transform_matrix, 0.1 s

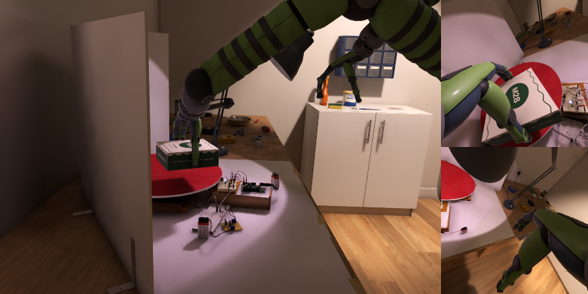R 511 103 306, 0 0 -100, 100 0 0, 118, tips 15 -28 141, 23 110 144, 6 110 144. L 674 613 169, 18 -8 -98, -92 34 -20, 118, tips 15 26 140, 23 -111 142, 6 -111 144. Camera -89 1232 454, 69 -68 -26, -69 -72 3
right matrix: 0.000 1.000 -0.002 0.511 1.000 0.000 -0.002 0.103 -0.002 -0.002 -1.000 0.306; gripper: 0.118; thumb: 0.015 -0.028 0.141; index: 0.023 0.110 0.144; middle: 0.006 0.110 0.144
left matrix: -0.352 -0.918 0.184 0.674 -0.936 0.343 -0.080 0.613 0.010 -0.200 -0.980 0.169; gripper: 0.118; thumb: 0.015 0.026 0.140; index: 0.023 -0.111 0.142; middle: 0.006 -0.111 0.144

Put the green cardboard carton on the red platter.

right matrix: 0.000 1.000 -0.001 0.511 1.000 0.000 -0.001 0.103 -0.001 -0.001 -1.000 0.306
left matrix: -0.252 -0.947 0.198 0.739 -0.968 0.246 -0.058 0.611 0.006 -0.206 -0.978 0.164; gripper: 0.107; thumb: 0.013 0.021 0.142; index: 0.023 -0.098 0.144; middle: 0.006 -0.096 0.145
